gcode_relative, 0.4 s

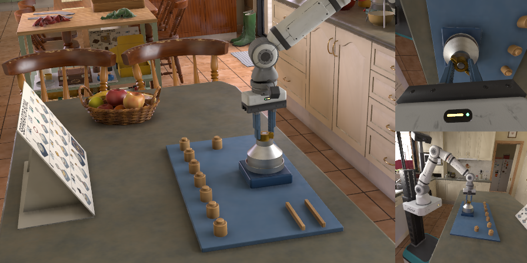R 558 102 1044, 0 0 -100, 90 43 0, 29. Base. Camera 490 1556 1646, 16 -91 -38, -99 -15 -5

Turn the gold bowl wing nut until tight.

G91 G1 X0.0 Y0.0 Z0.0 A0.0 B0.0 C-42.9 S0.4
